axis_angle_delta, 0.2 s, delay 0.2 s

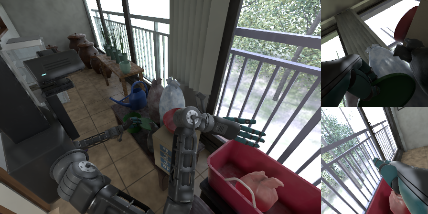R 553 -538 598, 87 0 -50, 0 -100 0, 28, tips 55 104 75, 27 143 97, 4 150 106, -18 145 97. L 547 105 189, 88 -34 -35, -30 17 -94, 0, tips 16 -40 123, 23 -53 125, 4 -53 124, -13 -52 122. Base. Camera 72 -625 1002, 55 57 -61, 69 -72 -4

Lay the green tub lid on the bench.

right position: 0.0 0.0 0.0; thumb: 0.0 0.0 0.0; index: 0.0 0.0 0.0; middle: 0.0 0.3 -0.4; ring: 0.0 0.0 0.0
left position: 0.2 0.4 -7.3; rotation: 0.40 0.92 -0.05 6.8; thumb: 0.1 -2.1 -0.9; index: -0.3 1.5 -0.7; middle: 0.1 0.5 -0.2; ring: 0.1 0.3 -0.2
